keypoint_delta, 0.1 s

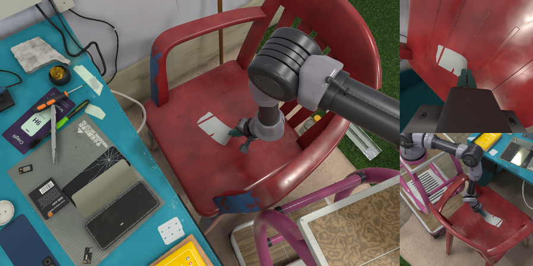R 126 1122 441, -37 90 23, 77 43 -47, 2. Camera 1674, 0 93 37, 100 0 0

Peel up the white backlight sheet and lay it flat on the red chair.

R501505499505504497498500501
